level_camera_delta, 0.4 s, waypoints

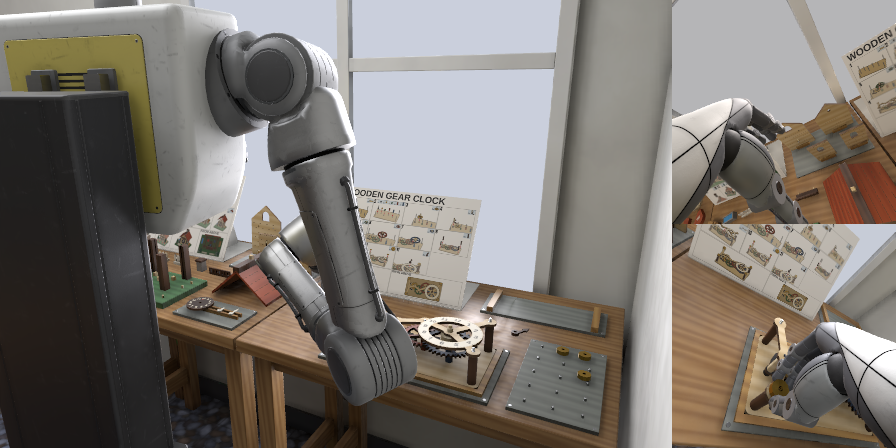R 1 511 1025, -2 100 0, 73 1 69, 15, tips 16 34 134, 26 67 136, 6 65 135, -11 47 60. L -286 237 1386, 0 100 0, -33 0 -94, 104, tips 9 10 133, 25 -112 135, 6 -113 135, -11 -113 131. Base. Camera 607, -1 29 96, 100 2 0

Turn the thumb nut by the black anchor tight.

R498500501499593499485t499519494i498490497m500493496r500499500 L500500501 B500500500
